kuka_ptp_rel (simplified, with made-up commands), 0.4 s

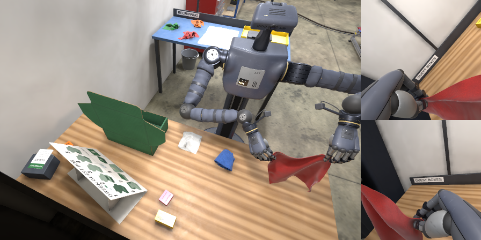R joints 50 14 -68 112 14 -61 104, 487 167 232, 7 80 -60, 99 -1 11, 0, tips 15 40 125, 22 51 126, 4 48 126, -13 47 122, -28 49 109. L joints 124 81 -108 125 70 -64 34, 503 334 343, 22 13 -97, -95 23 -19, 0, tips 15 -41 124, 22 -52 126, 4 -48 126, -13 -47 121, -28 -49 109. Torso joints 722. Base. Camera 1003 -134 962, -62 -18 -76, -30 95 2

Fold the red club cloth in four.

R: PTP_REL {A1 4.02, A2 -0.90, A3 0.16, A4 4.61, A5 2.45, A6 -9.81, A7 -2.05}
L: PTP_REL {A1 -1.94, A2 8.02, A3 -0.05, A4 0.59, A5 5.52, A6 4.97, A7 -0.94}
